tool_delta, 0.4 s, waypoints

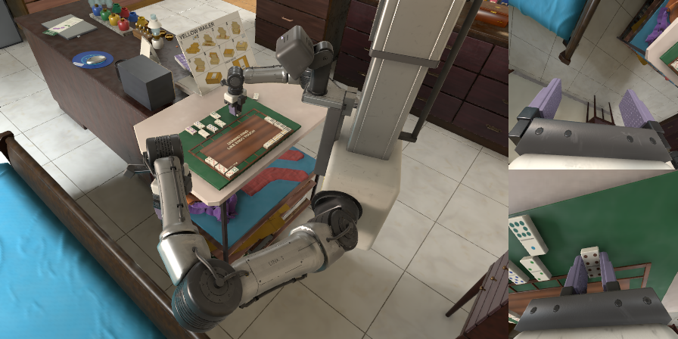R -53 973 1320, 0 100 0, 68 0 73, 23. L -179 707 565, 0 100 0, 32 0 95, 94. Base. Camera 1010, 2 72 70, 100 -3 0

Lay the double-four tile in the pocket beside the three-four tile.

R451354472500500499495 L500500500 B500500500
